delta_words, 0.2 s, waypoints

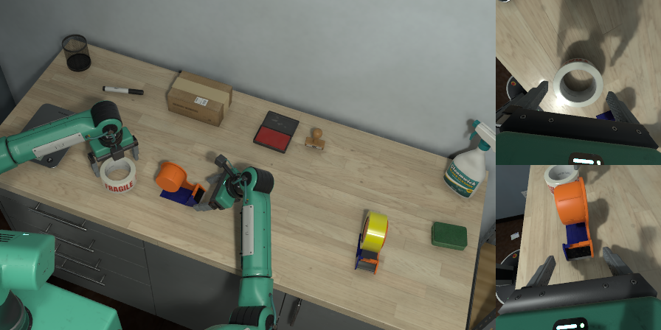R -34 1421 903, -66 71 24, 35 0 94, 90. L -294 1398 980, 0 100 0, 85 0 53, 110. Camera 1475, 5 81 58, 100 -6 0

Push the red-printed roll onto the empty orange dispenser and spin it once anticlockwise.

R left 15 down 16 away 6 tipaway 0 close 5 L right 1 down 17 near 1 tipaway 0
